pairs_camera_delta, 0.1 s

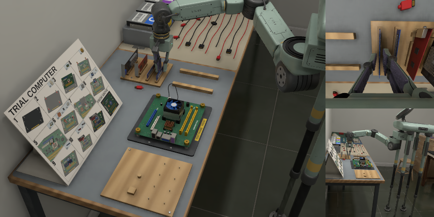R -4 -175 1575, 1 75 66, -94 -21 25, 16. Base. Camera 936, -1 -76 -65

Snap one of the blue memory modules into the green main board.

position x=+0 y=+0 z=+0 rotation rx=-0.5 ry=+0.0 rz=+0.0 grip=-16 | base forward=+0 left=+0 turn_left=+0.0
